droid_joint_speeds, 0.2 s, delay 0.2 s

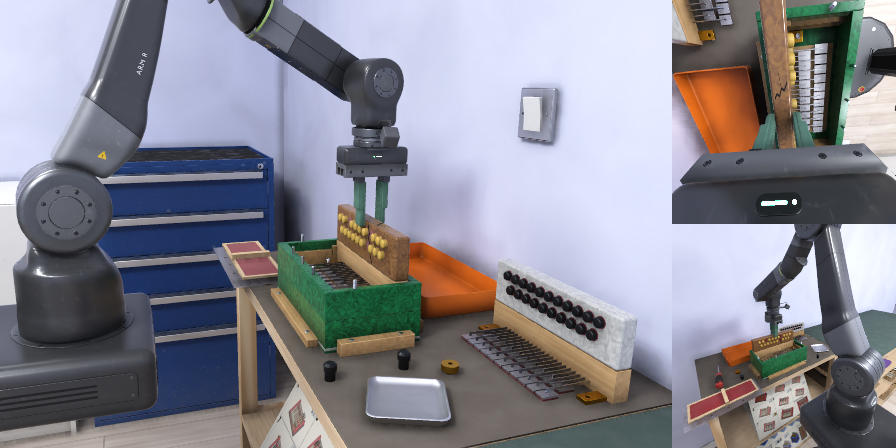R joints -10 31 88 0 61 99, 533 16 167, 0 0 -100, -100 -1 0, 25. Torso joints 487. Base. Camera 161 -893 387, 32 92 -23, 95 -32 1

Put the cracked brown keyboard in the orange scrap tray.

[-0.01, -0.04, -0.02, 0.00, 0.06, 0.01, 1.00, 0.000, 0.000, 0.000, 0.00]
